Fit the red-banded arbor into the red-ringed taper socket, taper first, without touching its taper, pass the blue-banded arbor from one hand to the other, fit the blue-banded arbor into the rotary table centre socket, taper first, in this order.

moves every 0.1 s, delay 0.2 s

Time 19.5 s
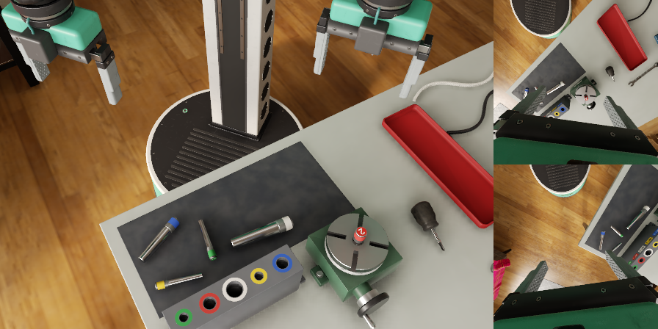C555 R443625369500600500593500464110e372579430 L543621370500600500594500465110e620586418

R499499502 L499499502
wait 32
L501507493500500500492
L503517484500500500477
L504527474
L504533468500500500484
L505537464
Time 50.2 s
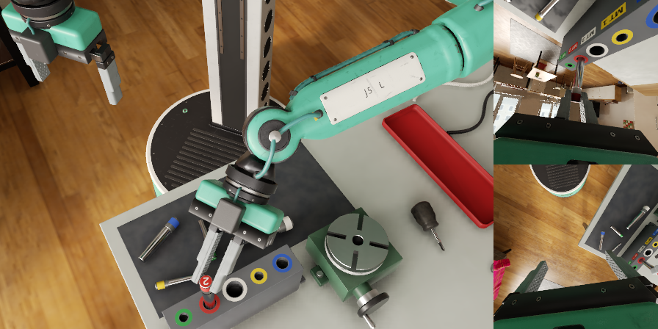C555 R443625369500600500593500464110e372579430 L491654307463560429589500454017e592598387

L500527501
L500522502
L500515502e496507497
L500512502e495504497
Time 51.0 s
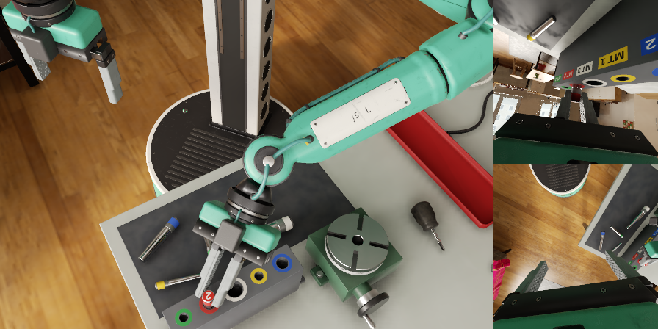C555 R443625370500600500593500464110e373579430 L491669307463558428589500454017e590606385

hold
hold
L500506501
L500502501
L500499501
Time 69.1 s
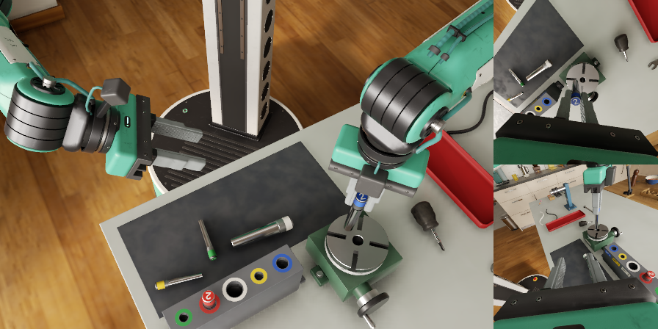C555 R486640353585550514516500401040e386626421 L546652338499600500594501465017e612592405

hold
L499498501
hold
hold
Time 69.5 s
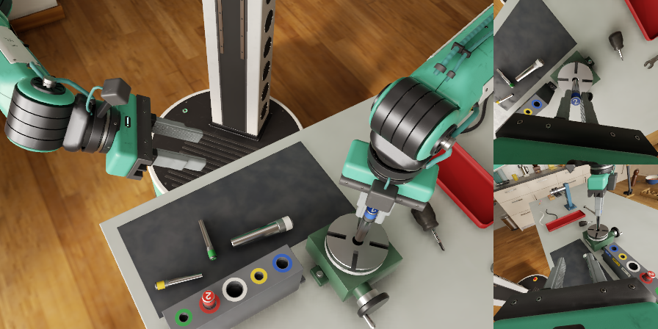C555 R486640353585550514516500401040e386626421 L549655336500600500594500465017e612594405

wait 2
L500501502
L500505503
L500508503
L500509502
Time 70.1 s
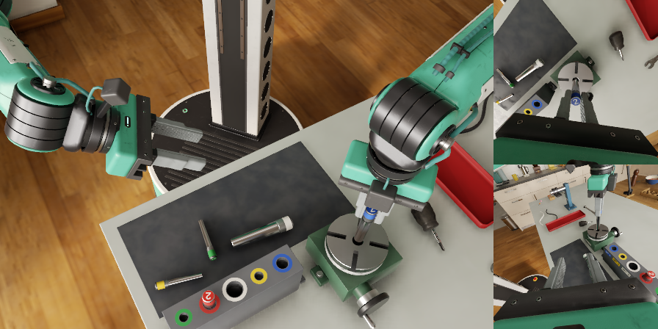C555 R486640353585550514516500401040e386626421 L549656336500600500594500465017e612594405

L499506501
L499501501
hold
hold
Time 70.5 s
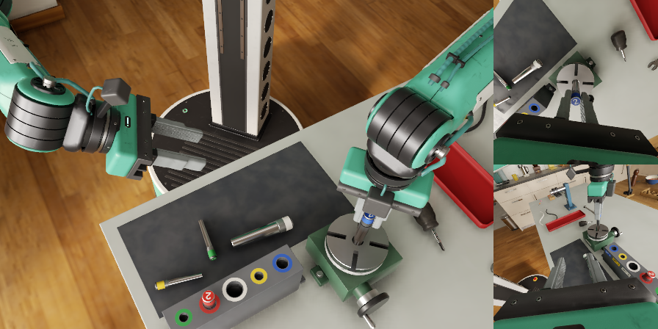C555 R486640353585550514516500401040e386626421 L549660336500600500594500465017e612595405

hold
hold
L500497501
hold
hold
L499498502
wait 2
L499507502
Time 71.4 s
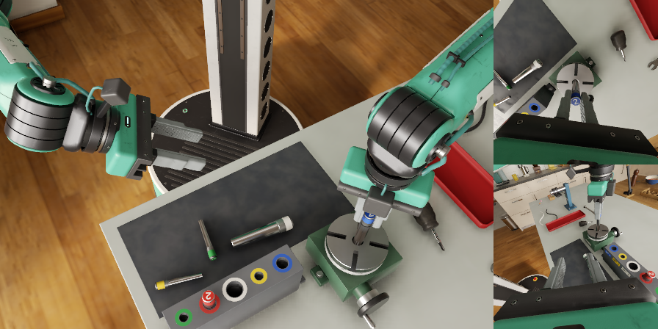C555 R486640353585550514516500401040e386626421 L549659336500600500594500465017e612595405

L499516502e497499497
L500522502
L500522501
L500521501
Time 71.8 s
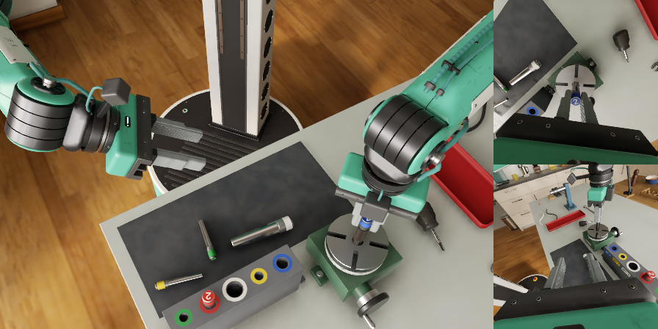C555 R486640353585550514516500401040e386626421 L549664336500600500594500465017e612595405

L500517502
L500513502
L500510502
L500508501
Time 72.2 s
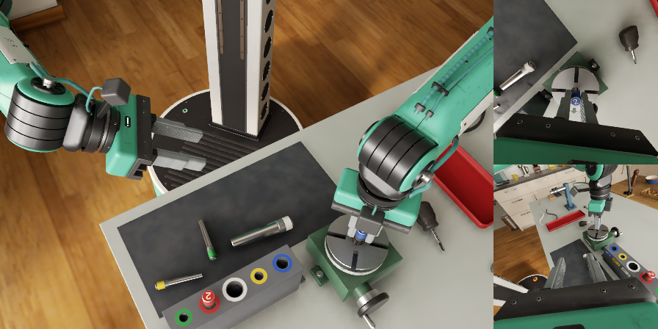C555 R486640353585550514516500401040e386626421 L549673336501600500593499464017e611597403

L500508502
L500509502
hold
hold
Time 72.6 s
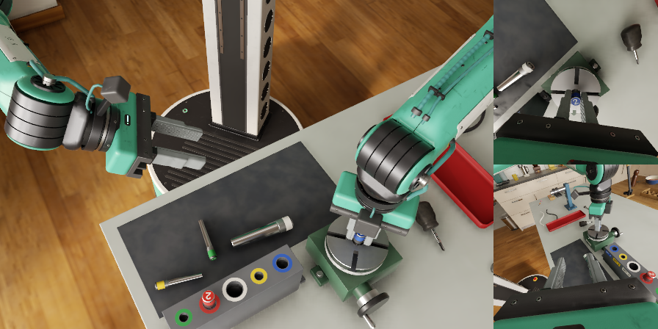C555 R486639354585550514516500401040e386626421 L549674336500600500594499465017e610597403

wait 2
L500504502
L500500502
L500497502
L500495502
L500494502
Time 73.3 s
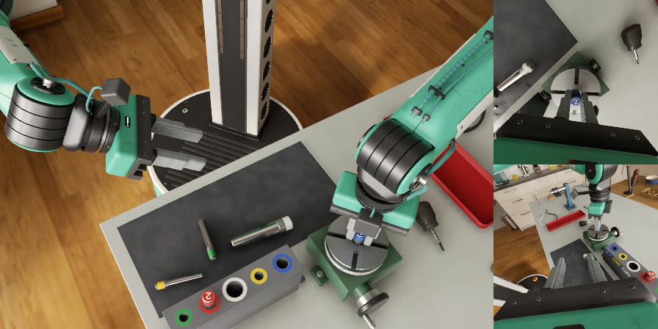C555 R486640353585550514516500401040e386626421 L549674336500600500594499465017e611598403

R499498503
hold
hold
hold
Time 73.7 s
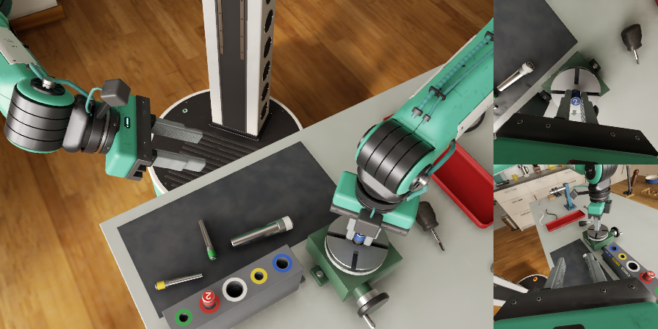C555 R486640353585550514516500401040e386626421 L549674336500600500593500465017e611598403

L500494501500500500519
hold
hold
hold
L499496501500500500510
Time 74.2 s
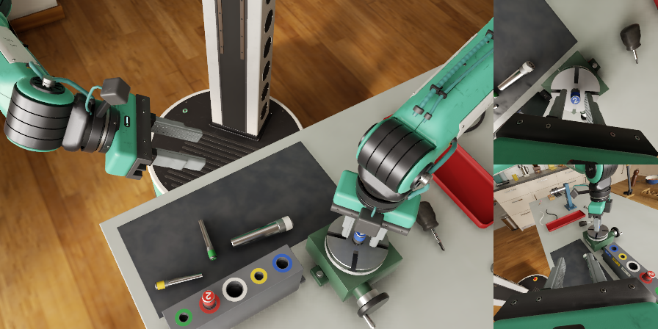C555 R486640353585550514516500401040e386626421 L549673336500600500594500465036e611597404

L499484501
L499470502500500500516e500492501
L499459502e500488502
R500499502 L499456502500500500508
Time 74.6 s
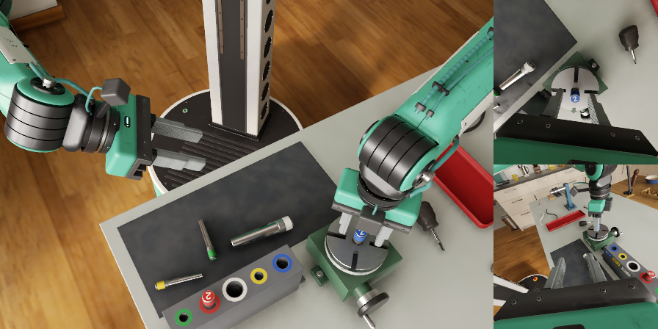C555 R486640353585550514516500401040e386626421 L549671336500600500594500465046e611597404

L499462501
L500472501
L500484501
hold
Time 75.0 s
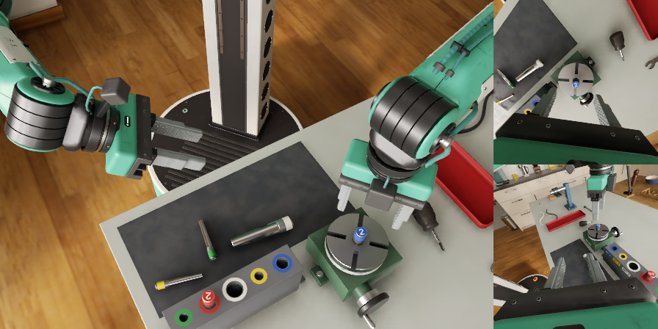C555 R486640353585550514516500401040e386626421 L549654336500600500594500465070e612593406

hold
hold
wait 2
L499500501
hold
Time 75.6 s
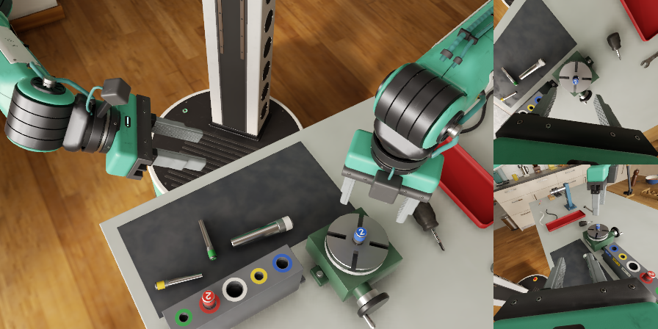C555 R486640353585550514516500401040e386626421 L549650336500600500594500465070e612593406

hold
hold
hold
hold
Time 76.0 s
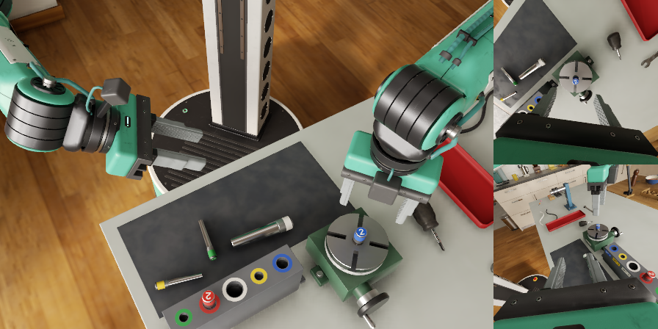C555 R486640353585550514516500401040e386626421 L549651336500600500594500465070e612593405

hold
hold
hold
hold
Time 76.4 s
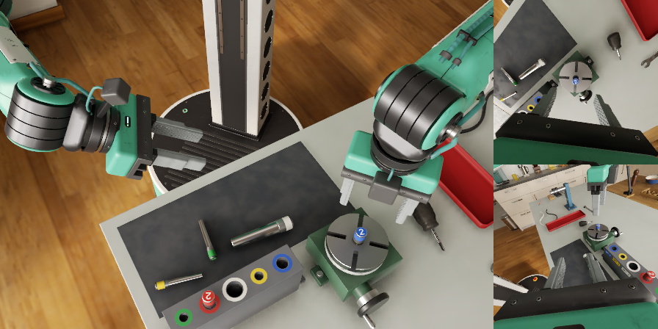C555 R486640353585550514516500401040e386626421 L549651336500600500594500465070e612593405

hold
hold
hold
hold
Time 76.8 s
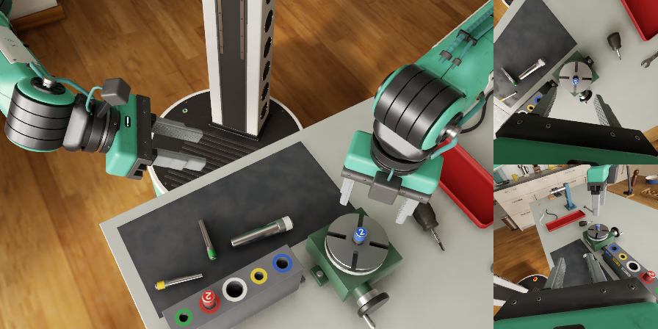C555 R486640353585550514516500401040e386626421 L549651336500600500594500465070e612593405

done
